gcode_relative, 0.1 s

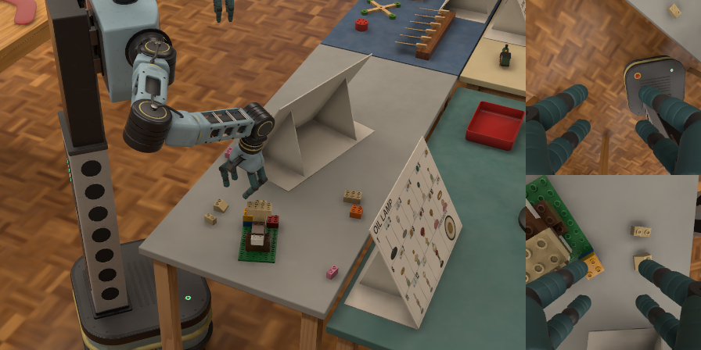R 237 -390 144, -15 14 -98, -60 77 21, 43, tips 18 -30 131, 19 30 131, -19 29 131, -19 -30 131. L 392 249 311, 0 1 -100, -18 -98 -1, 44, tips 18 30 131, 19 -30 131, -19 -30 131, -19 30 131. Base. Camera -258 -1931 1429, 27 74 -61, 94 -33 1

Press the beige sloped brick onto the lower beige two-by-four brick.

T1 G91 G1 X-6.0 Y15.2 Z-8.3 A3.3 B-1.0 C9.9 S43.8
T2 G91 G1 X0.0 Y0.0 Z0.0 A0.0 B0.0 C0.0 S43.7
